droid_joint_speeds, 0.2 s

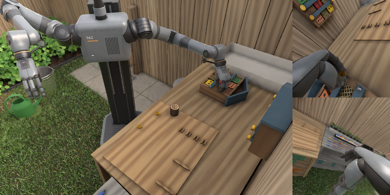R joints 51 126 -34 143 108 -46 28, 451 -260 353, 0 1 -100, 94 34 1, 96, tips 17 -13 122, 29 106 123, 6 107 125, -18 107 121. L joints -45 41 48 110 69 -62 -13, 248 664 101, 0 -1 -100, -95 -30 1, 16, tips 16 -29 123, 25 -61 125, 6 -62 125, -14 -43 56. Torso joints 662. Base. Camera 1196 232 946, -73 -1 -68, 3 100 -5

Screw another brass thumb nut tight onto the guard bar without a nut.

[0.00, 0.00, 0.00, 0.00, 0.00, 0.00, 0.01, 0.00, 0.000, 0.000, 0.000, 0.000, 0.000, 0.000, 0.000, 0.000, 0.000, 0.000, 0.000, 0.000, 0.19, 0.51, 0.15, -0.82, 1.42, -0.70, -2.25, 0.99, 0.000, 0.000, 0.000, 0.000, 0.000, 0.000, 0.000, 0.000, 0.000, 0.000, 0.000, 0.000, 0.000, 0.000, 0.000, 0.00]
